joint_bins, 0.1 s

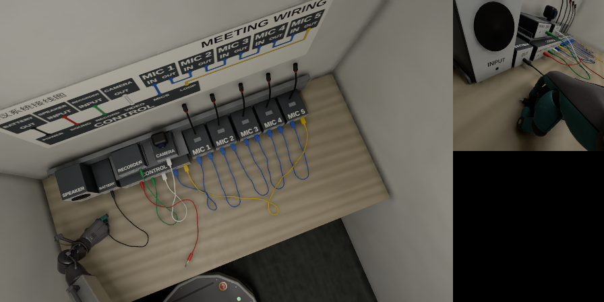R joints -22 69 195 -45 -63 122, 748 148 -1, 33 9 -94, 27 -96 0, 9, tips 18 28 104, 18 67 105, 7 36 87, -8 31 78, -18 32 70. Torso joints 699. Base. Camera 560 -367 1404, 17 -7 -98, -42 -91 0

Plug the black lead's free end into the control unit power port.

128 128 128 128 128 128 24 128 128 128 128 128 128 128 128 128 128 128 128 128 128 128 128 128 128 128
